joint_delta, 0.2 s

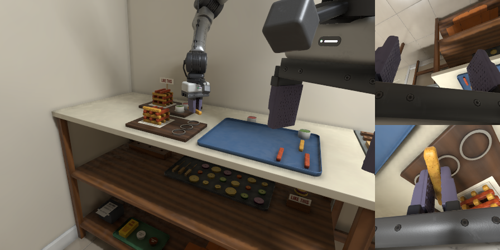R joints 32 64 -89 104 45 -50 -36, 287 -371 109, 0 0 -100, 100 6 0, 13. L joints 29 36 -44 104 46 -100 44, 461 229 265, 0 0 -100, 0 -100 0, 94. Torso joints 672. Base. Camera 680 353 346, -42 -84 -35, -90 44 4

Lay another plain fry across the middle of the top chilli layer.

R543520490440591534318497 B500500500
